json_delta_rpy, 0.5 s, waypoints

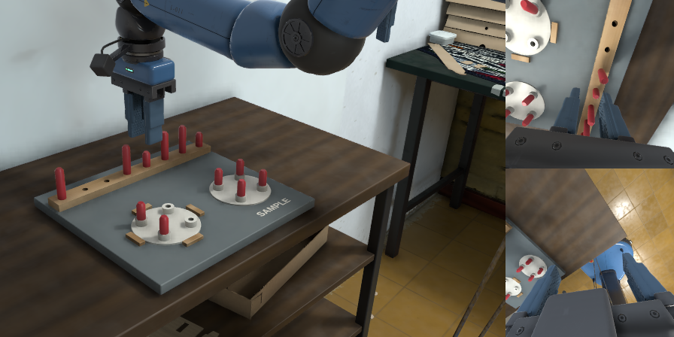R 526 83 239, 0 0 -100, 0 -100 0, 94. L 516 451 101, -1 0 -100, 87 50 -1, 30. Base. Camera -366 613 493, 83 -33 -45, -34 -94 5

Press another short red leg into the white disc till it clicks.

{"right": {"position": {"x": -0.5, "y": 0.0, "z": 0.1}}, "left": {"position": {"x": 18.5, "y": -4.6, "z": -23.5}, "rotation": {"roll": 0.0, "pitch": -0.4, "yaw": 0.1}}, "base": {"forward": -0.2, "left": -0.1, "turn_left": 0.0}}
